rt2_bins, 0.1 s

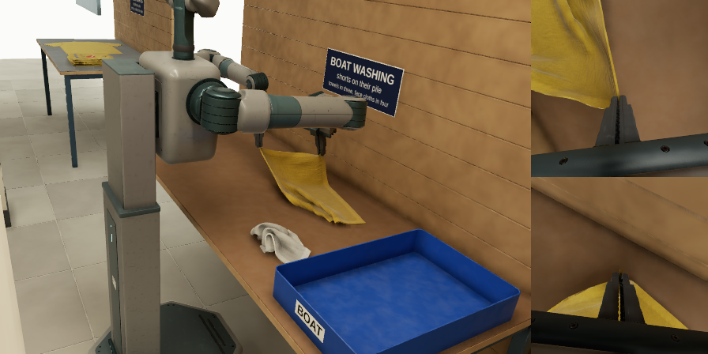R 709 113 940, 37 22 -90, 38 -92 -6, 4. L 471 227 963, 14 5 -99, -98 16 -13, 2. Base. Camera -459 -1356 1611, 48 78 -40, 87 -49 8

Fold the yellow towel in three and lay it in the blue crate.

0 125 120 138 130 126 122 255 129 127 136 129 124 124 255 128 128 128
